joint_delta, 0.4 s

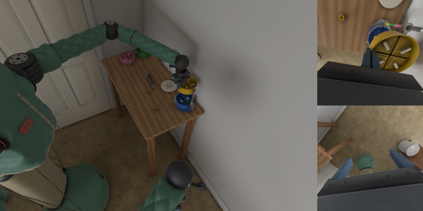R joints 81 55 -75 107 -93 98 -129, 760 -308 326, 0 0 -100, 0 -100 0, 110. L joints 87 51 -94 87 86 -82 152, 886 382 215, 4 2 -100, 90 43 5, 3. Torso joints 820. Base. Camera 672 -508 1129, 5 63 -78, 100 -6 2

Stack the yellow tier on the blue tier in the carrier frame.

R498500499500498498500500 L458488490477484540493497 T503 B500500500
